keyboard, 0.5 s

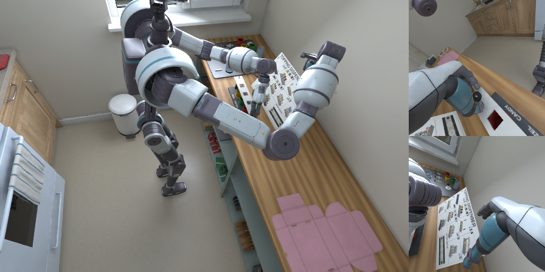R 576 783 927, 1 100 0, 34 0 94, 119, tips 21 -14 152, 30 130 154, 6 130 155. L 363 1035 914, 0 100 0, 11 0 99, 38, tips 22 -30 153, 30 -88 154, 5 -88 154. Base. Camera 2012, 6 83 56, 100 -7 0

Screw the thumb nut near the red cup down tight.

L> s4 q49 z2 thumb 0 9 1 index 0 -4 1 middle 0 -2 0
